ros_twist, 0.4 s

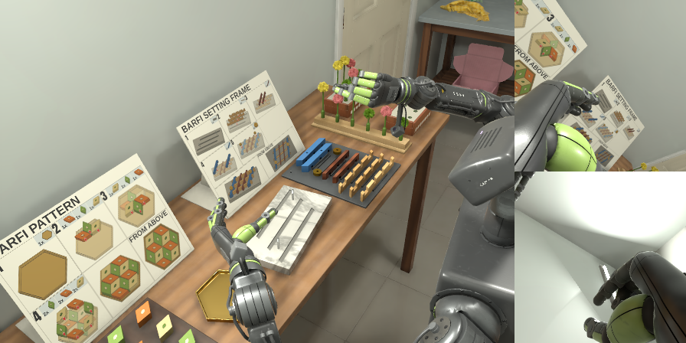R 412 -203 418, 95 25 20, -30 91 28, 7, tips 15 31 124, 15 62 125, 6 44 74, -10 40 66, -22 39 60. L 482 130 293, 8 -99 11, -99 -7 9, 96, tips 15 12 123, 21 -106 124, 4 -106 125, -13 -107 122, -28 -104 102. Base. Camera 68 756 932, 42 -69 -59, -88 -48 -7

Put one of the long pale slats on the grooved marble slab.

right_twist: {linear: {x: 0.108, y: -0.220, z: -0.044}, angular: {x: 1.73, y: 1.14, z: -0.24}}
right_gripper: {position: 0.007}
right_thumb: {thumb_x: 0.000, thumb_y: 0.000, thumb_z: 0.000}
right_index: {index_x: 0.000, index_y: 0.000, index_z: 0.000}
right_middle: {middle_x: 0.000, middle_y: 0.000, middle_z: 0.000}
right_ring: {ring_x: 0.000, ring_y: 0.000, ring_z: 0.000}
right_little: {little_x: 0.000, little_y: 0.000, little_z: 0.000}
left_twist: {linear: {x: 0.000, y: -0.001, z: 0.000}, angular: {x: 0.00, y: 0.00, z: 0.00}}
left_gripper: {position: 0.096}
left_thumb: {thumb_x: 0.000, thumb_y: 0.000, thumb_z: 0.000}
left_index: {index_x: 0.000, index_y: 0.000, index_z: 0.000}
left_middle: {middle_x: 0.000, middle_y: 0.000, middle_z: 0.000}
left_ring: {ring_x: 0.000, ring_y: 0.000, ring_z: 0.000}
left_little: {little_x: 0.000, little_y: 0.000, little_z: 0.000}
cmd_vel: {linear: {x: 0.000, y: 0.000}, angular: {z: 0.000}}
